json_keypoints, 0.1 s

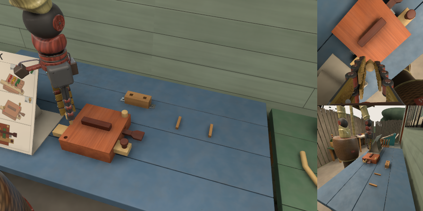R 419 122 945, 2 0 -100, -32 -95 -1, 19. Camera 160 -389 1450, 61 44 -66, 63 -77 7
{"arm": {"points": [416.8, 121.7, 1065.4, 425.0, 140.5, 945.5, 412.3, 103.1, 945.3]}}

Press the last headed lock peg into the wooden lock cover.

{"arm": {"points": [389.4, 123.9, 1044.4, 395.5, 138.6, 924.5, 384.7, 110.8, 924.2]}}
